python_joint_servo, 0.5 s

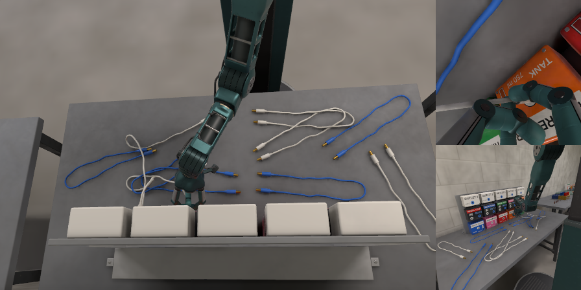R joints 28 22 76 -14 -93 -28, 541 -259 807, 61 -21 -76, 79 15 60, 15, tips 0 29 106, 8 5 144, -8 4 145. Torso joints 689. Base. Camera 684 -52 1799, -33 -10 -94, 2 99 -11
arm.servo_j([0.485, 0.386, 1.331, -0.251, -1.626, -0.490])
arm.gripper.move(0.015)
arm.move_thumb(0.000, 0.029, 0.106)
arm.move_index(0.008, 0.005, 0.144)
arm.move_middle(-0.008, 0.004, 0.145)
torso.move(0.689)
base.move(0.000, 0.000, 0.000)

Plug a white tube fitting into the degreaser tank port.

arm.servo_j([0.497, 0.357, 1.389, -0.247, -1.638, -0.509])
arm.gripper.move(0.023)
arm.move_index(-0.013, -0.007, 0.129)
arm.move_middle(0.013, -0.007, 0.129)
base.move(0.000, 0.000, 0.001)
